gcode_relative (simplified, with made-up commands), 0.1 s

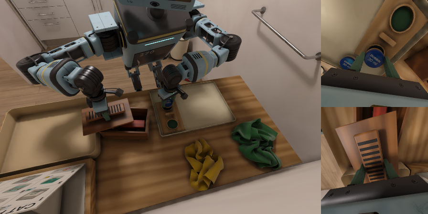R 410 -376 941, 2 0 -100, 99 -11 2, 50. L 425 -62 853, 0 0 -100, 17 -99 0, 53. Base. Camera 809 -324 1519, -47 27 -84, 44 90 4

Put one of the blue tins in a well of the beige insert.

T1 G91 G1 X0.0 Y0.0 Z0.0 A0.0 B0.0 C0.0 S39.8
T2 G91 G1 X0.1 Y-1.2 Z-3.0 A0.0 B0.0 C0.0 S46.8
